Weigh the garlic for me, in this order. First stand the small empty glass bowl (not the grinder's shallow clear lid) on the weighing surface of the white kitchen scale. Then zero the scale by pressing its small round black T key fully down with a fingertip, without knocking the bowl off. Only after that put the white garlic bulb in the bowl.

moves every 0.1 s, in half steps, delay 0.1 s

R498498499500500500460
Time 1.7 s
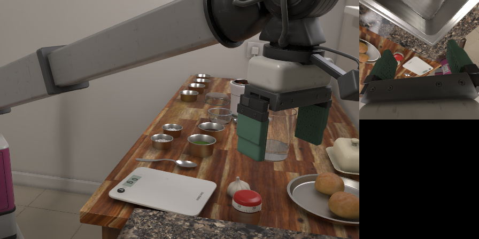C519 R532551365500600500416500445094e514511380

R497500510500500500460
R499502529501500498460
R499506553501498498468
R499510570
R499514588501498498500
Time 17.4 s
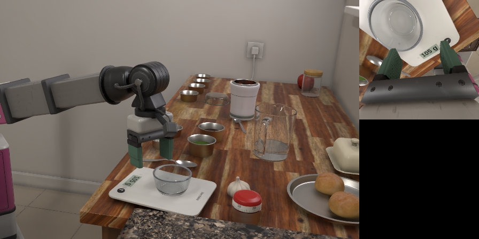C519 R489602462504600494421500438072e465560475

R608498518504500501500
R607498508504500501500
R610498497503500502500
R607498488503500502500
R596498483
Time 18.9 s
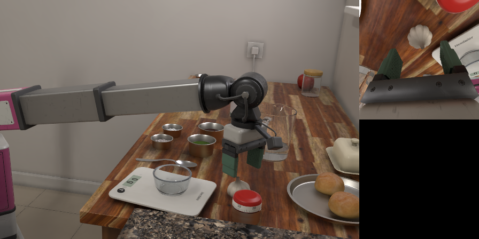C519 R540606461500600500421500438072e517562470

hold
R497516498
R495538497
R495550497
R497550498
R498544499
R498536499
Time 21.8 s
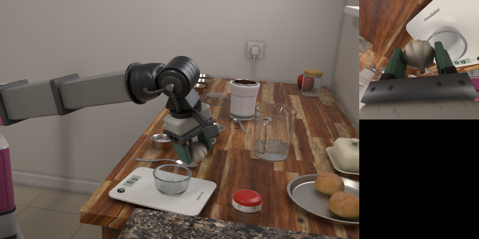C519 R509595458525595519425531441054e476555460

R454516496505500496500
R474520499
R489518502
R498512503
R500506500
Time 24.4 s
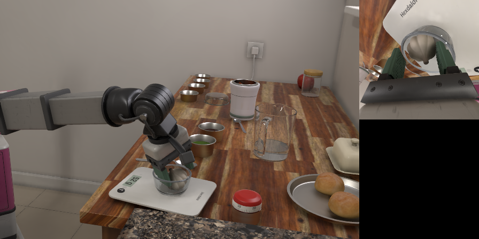C519 R502610460528593522427536442059e466569461

R485458490
R483446486500500500535
R482434484
R479432485
R482444487
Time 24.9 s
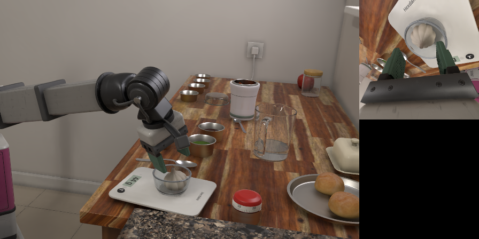C519 R499600457528593522427536442059e464559459

R488460489
R493478493
hold
hold
hold
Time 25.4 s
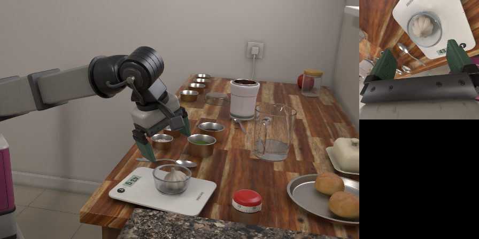C519 R496590455528593522427536442094e461551457

R500498500
hold
hold
hold
hold
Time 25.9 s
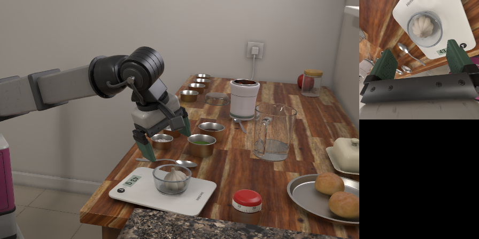C519 R496590455528593522427536442094e462551457

hold
hold
hold
hold
hold
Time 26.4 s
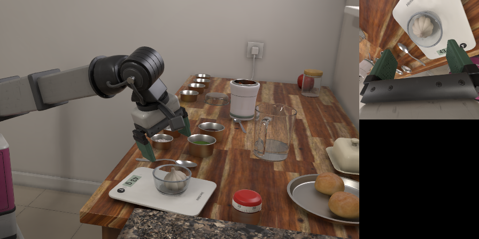C519 R496590455528593522427536442094e462551457

done
